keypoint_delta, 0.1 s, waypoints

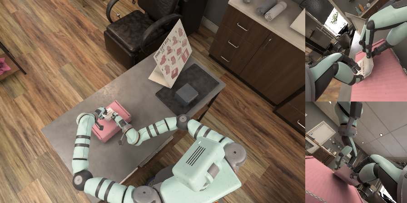R -192 1117 470, -55 62 55, -35 -78 53, 0, tips 13 36 104, 18 42 105, 4 44 105. L -251 1133 486, 7 99 9, -31 11 -94, 13, tips 13 -26 104, 18 -53 105, 4 -52 105. Base. Camera 1252, 4 89 46, 100 -4 0

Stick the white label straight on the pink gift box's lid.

R502506498498497502498497501t507530482i497478487m500489493 L507502505493500494495500502t500500500i500500500m500500500 B500500500
